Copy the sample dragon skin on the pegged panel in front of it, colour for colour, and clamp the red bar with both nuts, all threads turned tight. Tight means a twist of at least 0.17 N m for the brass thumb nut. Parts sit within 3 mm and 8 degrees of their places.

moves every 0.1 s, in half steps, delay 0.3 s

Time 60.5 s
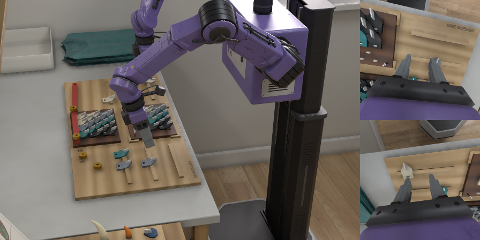C531 R468750745495600504529505404046e512630778 L475752630529596506520500402046e524647610

R504504514 L505522462
R500502504 L503518477
hold
hold
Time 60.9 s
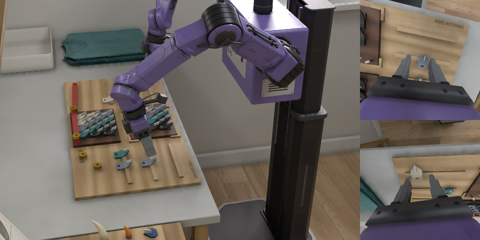C531 R470752752477597501534509406046e518626772 L477754620528596507521501402046e525648606

hold
hold
R504514510502500496480
R505528520505502492472
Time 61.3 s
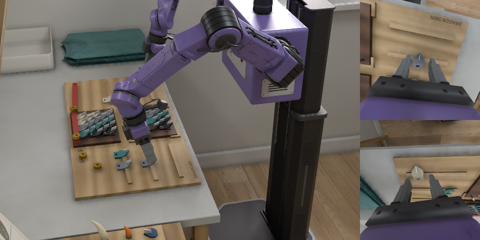C531 R470752752477597501533509406046e518626772 L477756619529596506521500402046e525649605

R505536520
R503534512502500499469
R501526502499498503500
R502518499499498506495 L502500499
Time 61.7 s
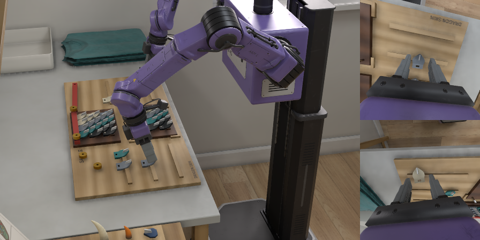C531 R471755754480598503533509406046e515627770 L477756619528596506521500402046e525649605

R502512499
hold
R500504500
hold
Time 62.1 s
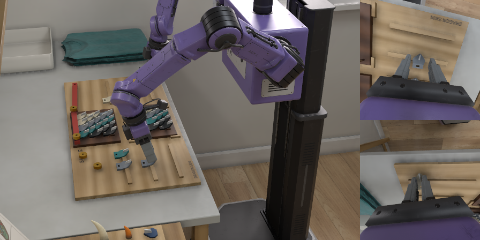C531 R471760755478598502534510406014e511628760 L477756619528596506521500402046e525649605

hold
R500500500500500500486
hold
R500500500
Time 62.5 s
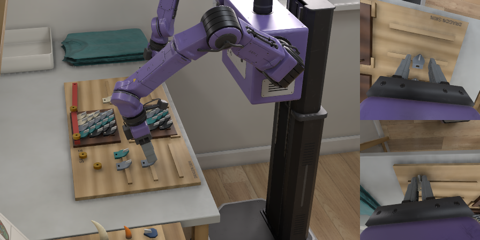C531 R471761755478597502534510406014e511628758 L477756619529596506521500402046e525649605

R500500500
R500498500
R503486501502504492500
R504468500503506482500
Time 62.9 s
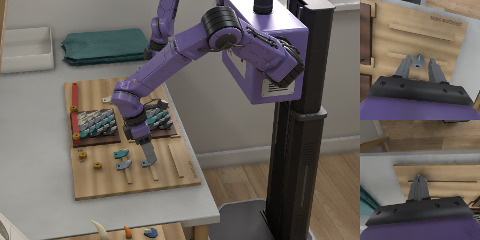C531 R471761755478597502534510406002e511628758 L477756619528596506521500402046e525649605

R503444489502508473500
R502428473502508468500
R497438438502508468500
R491460405503508467500
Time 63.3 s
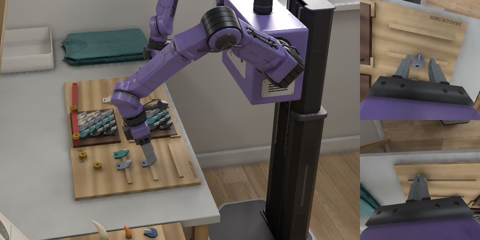C531 R471757754484599504532509406002e514629777 L477756619529596507521500402046e525649605

R484484383503508467500e422528445
R480494376503508467500e413536431
R480500376502508468500e419540421
R483500377502508468500e429542407
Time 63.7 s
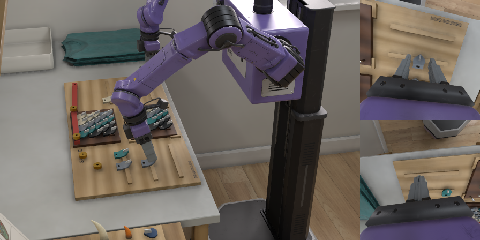C531 R470747741505600507528505404002e509632778 L477756619528596506521500402046e525649605

R484500374501508471500e437548405
R483500372502508473500e442554406
R480500372501506478500
R479506377501504486500
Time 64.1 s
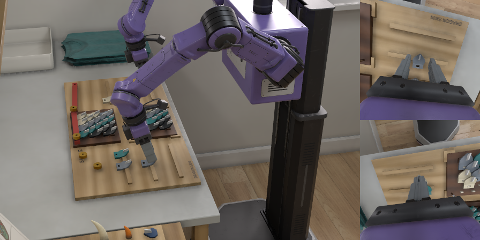C531 R466747719524597508524502403002e495639763 L477756619528596506521500402046e525649606

R480522395
R485538418499502498500
R492544449
R496540474
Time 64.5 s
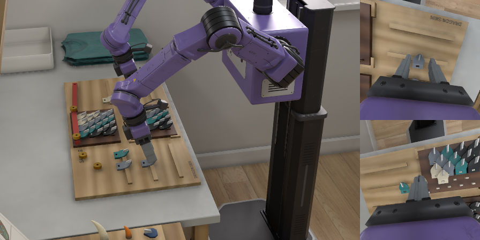C531 R463747700534594508521501402002e488649747 L477756619528596506521500402046e525649606

R499526491
hold
hold
hold
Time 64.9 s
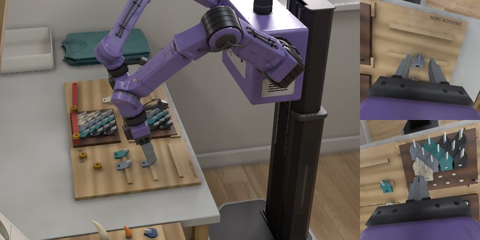C531 R461754692535593508520500402002e486655741 L477756619528596506521500402046e525649605

R500502500 L500510500500500500479
R500504500 L499520503500500500472
R501510502 L499524503
R500512500 L499520503
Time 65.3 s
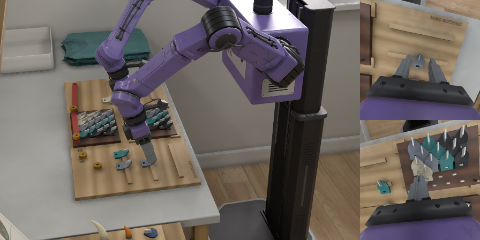C531 R461755691535594507520500402002e486655741 L477756619528596506521500402035e525649605

R500512500 L500512500
R500510500 L500506500
hold
R500504500 L500502500500498500497
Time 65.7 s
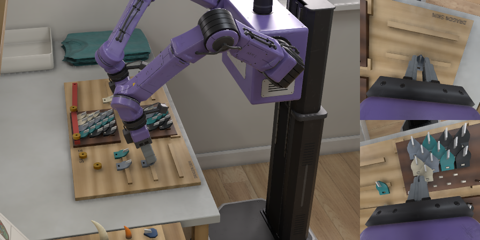C531 R461757692535593508520500402002e485656740 L477760619529596506521500402018e523651606

hold
R500502500499498498514 L500500500500500500485
hold
R500502500500500500500
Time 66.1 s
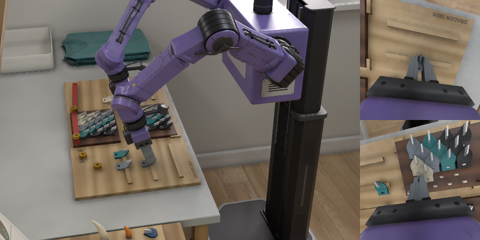C531 R461757692535593507520500402002e485656740 L477760619528596507522500402015e523651606

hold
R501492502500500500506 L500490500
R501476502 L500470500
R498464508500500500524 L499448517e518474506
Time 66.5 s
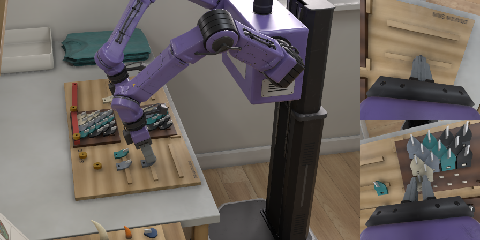C531 R461757692535593507521500402022e485657740 L477760619529596506521500402003e523651606

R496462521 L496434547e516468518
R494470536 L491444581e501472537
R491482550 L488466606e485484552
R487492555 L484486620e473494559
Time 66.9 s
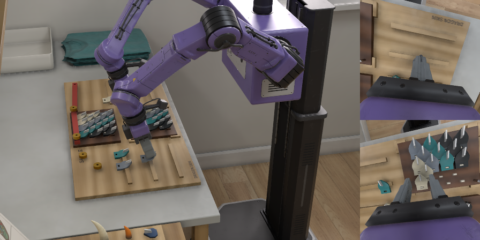C531 R461753693535593507521500402046e486653742 L477753622528596507522500402003e525647607

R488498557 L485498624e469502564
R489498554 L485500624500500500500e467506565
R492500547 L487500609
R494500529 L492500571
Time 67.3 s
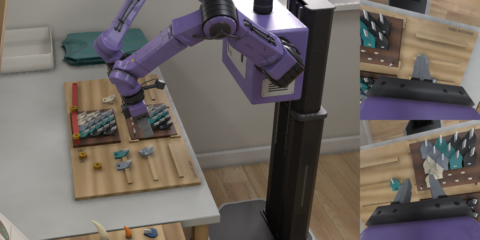C531 R459750702535593507521500402046e486650748 L474748642529596506521500402000e522645617

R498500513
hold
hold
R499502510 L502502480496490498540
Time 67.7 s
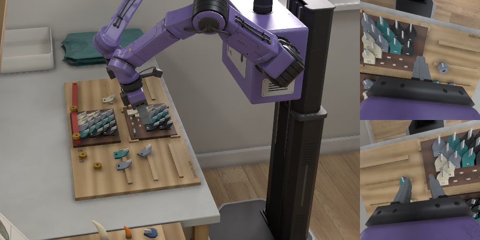C531 R458750708535593507521500402046e486650752 L472748656529596505521499402000e518646625

R496504524499500503500 L501506464493480497540
R495504534 L502508450488472496533
R494504532499500506500 L504510446487466494500
R494506532499500506500 L504508446487464494500
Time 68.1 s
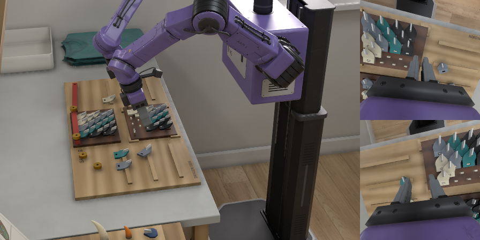C531 R457751710534594507521500402046e487649753 L472749652529595505528497404046e518646624

R494508532499500506500 L504508446487462494500
R495508534499500506500 L503508447485462495500
R494512532500500504500 L503510447484462493500
R495516526500500504500 L503514451487466494500
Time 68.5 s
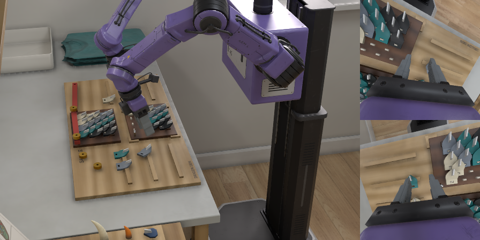C531 R456752716531595506521500402046e487648757 L473751643532595505548488413046e519646624

R495520522500500504500 L502514457490472495500
R498516513 L501510471493482497500
hold
hold
